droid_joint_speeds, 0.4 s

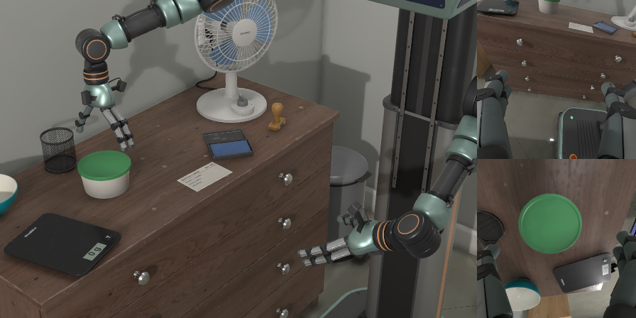R joints 10 46 56 53 -74 -116, 420 -591 141, 7 9 -99, 0 100 9, 126, tips 0 -88 137, 12 87 138, -12 87 138. L joints -3 -2 63 65 -76 -22, 339 10 75, 0 -89 -45, -99 -5 9, 126, tips 0 75 145, 12 -74 146, -12 -74 147. Torso joints 901. Camera 1503 748 1099, -66 -55 -52, -64 77 -1

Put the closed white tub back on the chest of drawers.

done
